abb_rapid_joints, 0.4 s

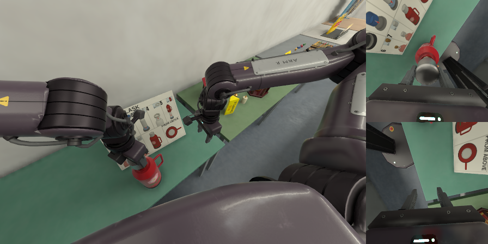R joints 121 52 -120 129 -74 11 64, 372 -201 212, 0 0 -100, 99 17 0, 51. L joints 130 29 -111 133 -66 25 148, 324 81 269, 0 1 -100, -71 -71 0, 54. Torso joints 775. Base. Head -18 52. Camera 127 -24 679, 58 -19 -79, -31 -95 0
T_ROB_R: MoveAbsJ [120.6,52.4,-120.1,129.4,-74.3,10.7,63.8], vmax, fine, tool0;
T_ROB_R: g_MoveTo 51.4;
T_ROB_L: MoveAbsJ [130.5,29.1,-111.5,133.5,-65.6,24.9,148.0], vmax, fine, tool0;
T_ROB_L: g_MoveTo 54.0;
Set_torso [775.2];
Set_base [0.0,0.0,0.0];
Set_head [-17.9,52.0];

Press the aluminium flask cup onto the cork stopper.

T_ROB_R: MoveAbsJ [120.5,52.4,-120.1,129.4,-74.3,10.7,63.7], vmax, fine, tool0;
T_ROB_R: g_MoveTo 51.6;
T_ROB_L: MoveAbsJ [128.7,28.2,-112.6,133.1,-65.0,22.5,148.0], vmax, fine, tool0;
T_ROB_L: g_MoveTo 44.3;
Set_base [0.0,0.1,0.0];
Set_head [-17.8,52.0];
